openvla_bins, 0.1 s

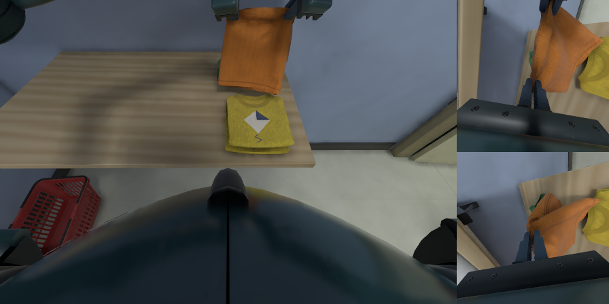R 150 -344 432, -17 -17 97, 1 98 17, 7. L 13 -341 430, 19 -17 97, -1 99 17, 6. Base. Head 0 55. Camera 1183, 0 -57 -82

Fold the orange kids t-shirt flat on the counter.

128 124 132 128 128 128 14 129 124 132 129 128 128 13 128 128 128 128 128
